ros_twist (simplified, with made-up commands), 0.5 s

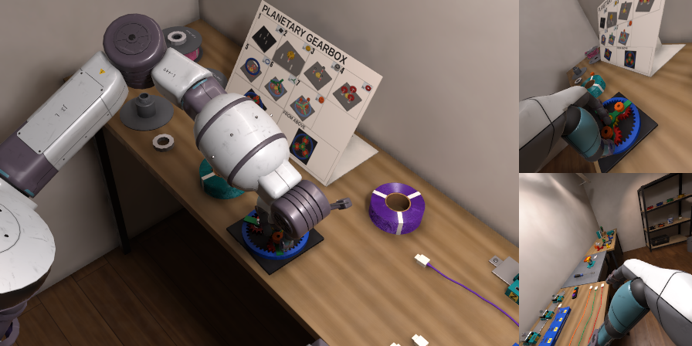R 647 -413 273, 77 14 -62, 16 -99 -2, 119, tips 21 -14 152, 30 130 154, 6 130 155. L 694 138 56, 1 0 -100, 6 -100 0, 31, tips 21 -32 153, 34 -84 154, 9 -83 154. Base. Camera 318 -625 1143, 27 63 -72, 92 -39 0

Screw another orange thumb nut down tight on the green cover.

right_twist: {linear: {x: 0.000, y: 0.000, z: 0.000}, angular: {x: 0.00, y: 0.00, z: 0.00}}
right_gripper: {position: 0.119}
right_thumb: {thumb_x: 0.000, thumb_y: 0.000, thumb_z: 0.000}
right_index: {index_x: 0.000, index_y: 0.000, index_z: 0.000}
right_middle: {middle_x: 0.000, middle_y: 0.000, middle_z: 0.000}
left_twist: {linear: {x: -0.003, y: 0.001, z: 0.000}, angular: {x: 0.01, y: 0.02, z: -0.88}}
left_gripper: {position: 0.024}
left_thumb: {thumb_x: 0.000, thumb_y: -0.012, thumb_z: 0.000}
left_index: {index_x: 0.000, index_y: 0.008, index_z: 0.000}
left_middle: {middle_x: 0.002, middle_y: 0.009, middle_z: 0.000}
cmd_vel: {linear: {x: 0.000, y: 0.000}, angular: {z: 0.000}}
